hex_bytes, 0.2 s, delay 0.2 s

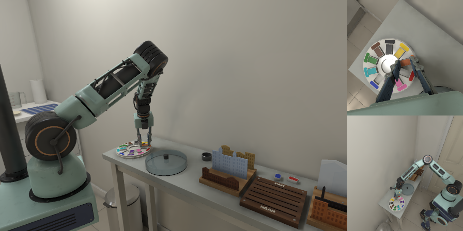R -181 461 1078, -8 95 30, 96 0 27, 33. Base. Camera 504, -1 28 96, 100 4 0

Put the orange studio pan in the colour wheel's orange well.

7FF7FE806800800800A6A800800800
